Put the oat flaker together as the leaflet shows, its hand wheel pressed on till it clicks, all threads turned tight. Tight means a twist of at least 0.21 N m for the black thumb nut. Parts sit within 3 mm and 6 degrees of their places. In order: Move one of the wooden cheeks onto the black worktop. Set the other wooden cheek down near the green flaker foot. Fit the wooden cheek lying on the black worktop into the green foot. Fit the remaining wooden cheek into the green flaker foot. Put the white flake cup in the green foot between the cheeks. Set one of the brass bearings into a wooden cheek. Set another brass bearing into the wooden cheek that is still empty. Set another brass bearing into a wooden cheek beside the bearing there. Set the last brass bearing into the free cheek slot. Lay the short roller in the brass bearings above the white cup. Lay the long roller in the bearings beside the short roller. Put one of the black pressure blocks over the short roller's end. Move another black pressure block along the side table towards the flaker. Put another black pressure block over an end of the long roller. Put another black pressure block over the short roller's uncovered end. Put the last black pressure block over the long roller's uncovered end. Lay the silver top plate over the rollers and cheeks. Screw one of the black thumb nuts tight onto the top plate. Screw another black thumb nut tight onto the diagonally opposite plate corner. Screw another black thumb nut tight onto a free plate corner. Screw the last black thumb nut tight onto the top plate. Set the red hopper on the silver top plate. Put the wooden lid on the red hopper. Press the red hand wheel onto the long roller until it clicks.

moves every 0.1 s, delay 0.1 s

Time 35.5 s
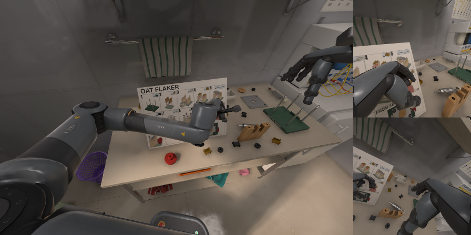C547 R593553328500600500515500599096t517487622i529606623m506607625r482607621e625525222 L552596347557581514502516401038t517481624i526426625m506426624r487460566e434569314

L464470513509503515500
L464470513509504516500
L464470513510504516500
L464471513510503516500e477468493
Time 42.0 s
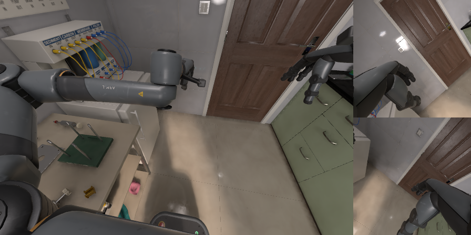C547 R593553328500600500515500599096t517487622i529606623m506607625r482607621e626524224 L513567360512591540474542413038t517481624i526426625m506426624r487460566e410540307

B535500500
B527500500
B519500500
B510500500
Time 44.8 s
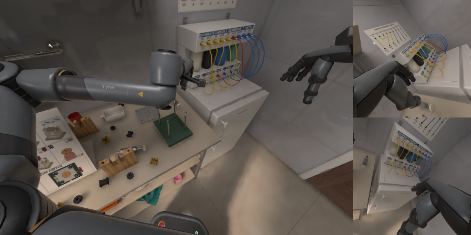C547 R593553328500600500515500599096t517487622i529606623m506607625r482607621e625524222 L513566360511591541475542413038t517481624i526426625m506426624r487460566e410540305

hold
hold
hold
hold
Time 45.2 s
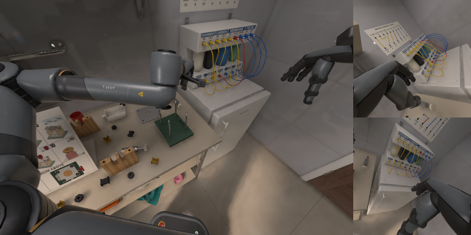C547 R593553328500600500515500599096t517487622i529606623m506607625r482607621e625524222 L513567360512591541474542413038t517481624i526426625m506426624r487460566e410540305

hold
R500496500e500496500 L500495500e500496500
R500488500e500488500 L500488500e500488500
R500480500e500481500 L500480500e500481500
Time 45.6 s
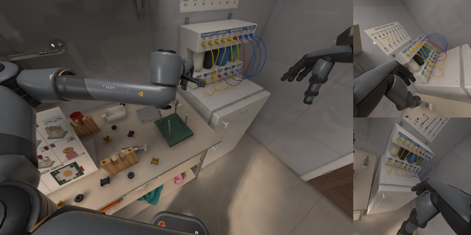C547 R593552328500600500515500599096t517487622i529606623m506607625r482607621e625523222 L513566360512591541474542413038t517481624i526426625m506426624r487460566e410539305

R500475499e499477500 L500475499e500477500
R500474499e499477500 L500474499e500477500
R499478500e500479500 L500478500e500479500
R500480500e500480500 L500479500e500480500
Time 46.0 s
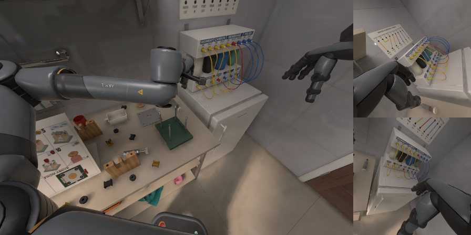C547 R593551328500600500514500599096t517487622i529606623m506607625r482607621e625523222 L513565360512591541474542413038t517481624i526426625m506426624r487460566e410538305

R500480500e500480500 L500480500e500480500
R500479500e500480500 L500480500e500480500
R499482500e500481500 L500482500e500481500
R500488500e501484500 L500488500e500484500
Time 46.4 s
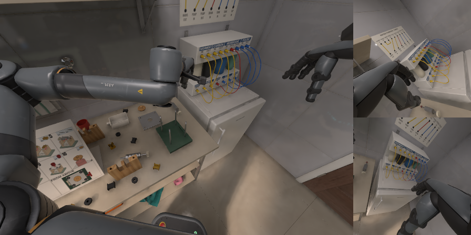C547 R593551328500600500515500599096t517487622i529606623m506607625r482607621e625523222 L513565360512591541474542413038t517481624i526426625m506426624r487460566e410538305

R500495500e501491499
hold
hold
hold
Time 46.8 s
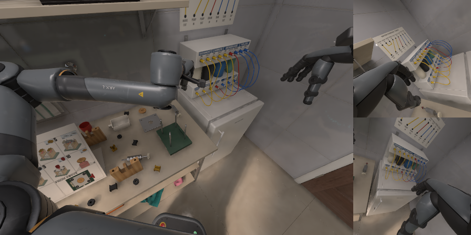C547 R593553328500600500514500599096t517487622i529606623m506607625r482607621e625524222 L513567361512591540474542413038t517481624i526426625m506426624r487460566e410540305

hold
L489503499499498502500t500504500i500496500m500496500
L477508498498496504500t500508500i501492500m500492500
L465514498496494505500
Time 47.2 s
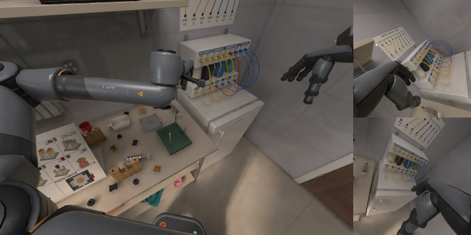C547 R593553328500600500515500599096t517487622i529606623m506607625r482607621e625524222 L510568360509591540475541412042t517482624i526424625m506424624r487460566e408540303

L456518498494491507500
L451519498494490508500
L451519497494491508500e479494478
L451520497494491509500e481493478
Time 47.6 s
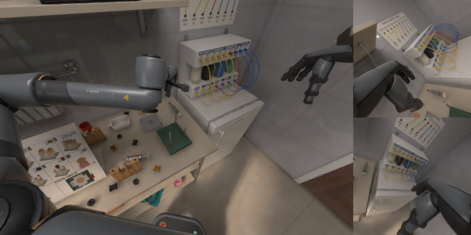C547 R593552328500600500514500599096t517487622i529606623m506607625r482607621e625524222 L491575359495594533482532407054t517488624i527418625m506418624r487460566e399539295

L451520498494490509500e482495479
L452520498494490508500e485497480
L452520498494491508500
L451520498495491509500
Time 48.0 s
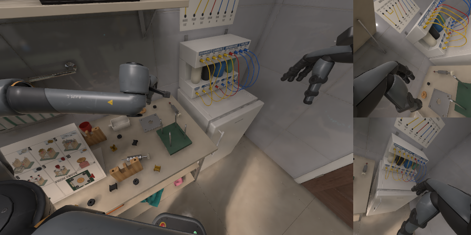C547 R593553328500600500515500599096t517487622i529606623m506607625r482607621e625524222 L469584358480595523493522403054t517488624i527418625m506418624r487460566e391537286

L451520498495490509500
L451519498494490508500
L450520499494491508500
L451520499494491509500
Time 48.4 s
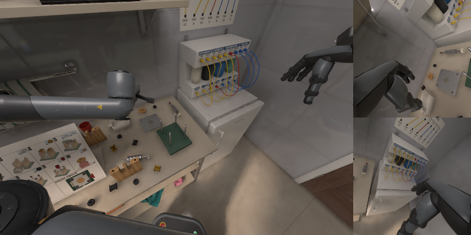C547 R593553328500600500515500599096t517487622i529606623m506607625r482607621e625524222 L447593357466593511504513401054t517488624i527418625m506418624r487460566e387537278

L452520498495491509500
L452521498495491508500
L450521498494490508500
L450520499494490509500
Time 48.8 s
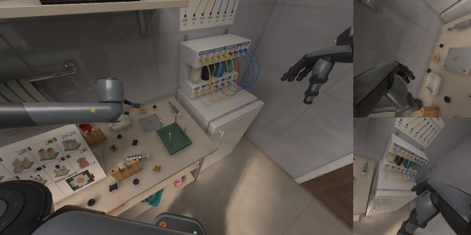C547 R593553328500600500515500599096t517487622i529606623m506607625r482607621e625524222 L426602355454589498517506402054t517488624i527418625m506418624r487460566e385537273

L451520498495491509500
L452521498495491508500e499500498
L453522499494491508500
L457526500494490509500
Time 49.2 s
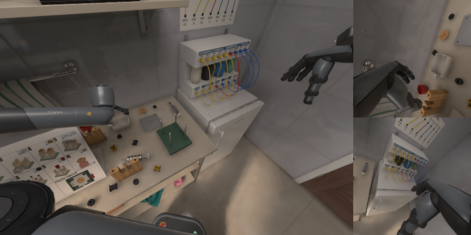C547 R593553328500600500515500599096t517487622i529606623m506607625r482607621e625524222 L404611354445582483530501405054t517488624i527418625m506418624r487460566e384538272

L466531499494489510500
L481531500495491509500
L494526501496493506500
L500515500498496503500
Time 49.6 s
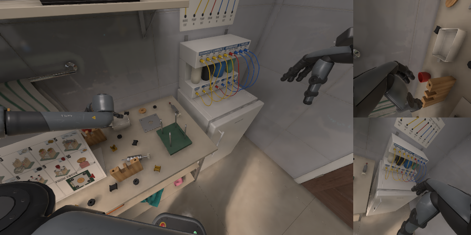C547 R593553328500600500515500599096t517487622i529606623m506607625r482607621e626524222 L392624353439572468544497410054t517488624i527418625m506418624r487460566e387546280

hold
L501500499
hold
hold
